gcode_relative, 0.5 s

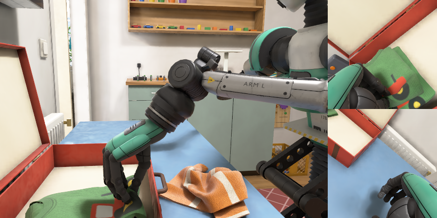R 432 -194 142, -1 0 -100, 100 1 -1, 34, tips 15 22 124, 21 71 125, 4 71 125, -13 71 122, -28 74 109. L 609 242 85, 0 0 -100, -100 0 0, 0, tips 13 -38 124, 22 -51 126, 3 -51 127, -13 -47 122, -27 -49 109. Base. Camera 601 670 304, -13 -98 -17, -99 13 1

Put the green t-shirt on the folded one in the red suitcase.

T1 G91 G1 X0.0 Y0.0 Z0.0 A0.0 B0.0 C0.0 S34.5
T2 G91 G1 X-10.1 Y-5.7 Z-15.4 A0.0 B4.8 C0.0 S0.0
